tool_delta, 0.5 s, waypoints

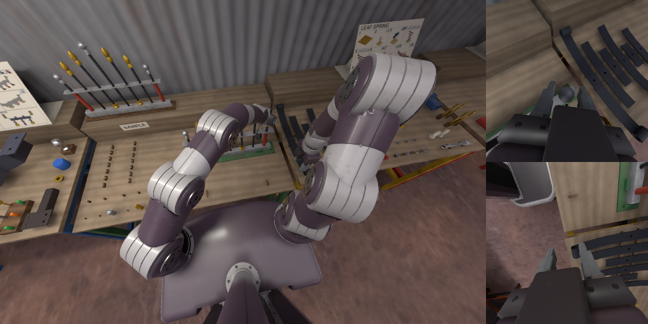R 246 624 336, 0 100 -1, -18 1 98, 46. L 131 632 595, 33 75 57, 86 1 -51, 45. Base. Camera 899, 0 88 48, 100 0 0

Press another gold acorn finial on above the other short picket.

R500500500500500500500 L478484417503499498500 B500500500
